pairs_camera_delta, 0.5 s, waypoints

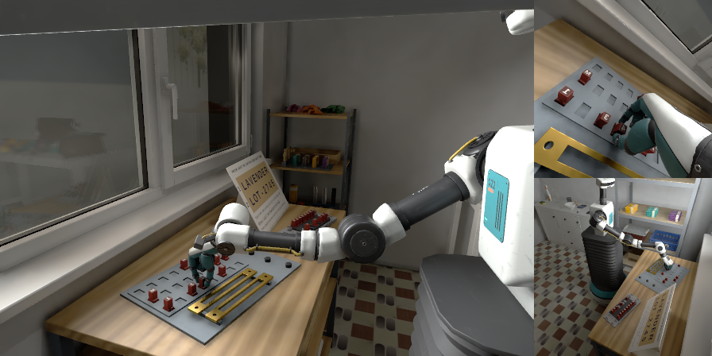R -181 285 938, -1 97 24, -82 -15 55, 9, tips 15 29 124, 16 62 126, 6 43 74, -10 40 66, -22 39 59. Base. Camera 544, 2 -97 -25

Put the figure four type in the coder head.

position x=+0 y=+0 z=+0 grip=-9 thumb thumb_x=+0 thumb_y=+5 thumb_z=-1 index index_x=+1 index_y=-9 index_z=-1 middle middle_x=+0 middle_y=+0 middle_z=-2 ring ring_x=+0 ring_y=+1 ring_z=-1 little little_x=+0 little_y=+0 little_z=+0 | base forward=-1 left=+1 turn_left=+0.0
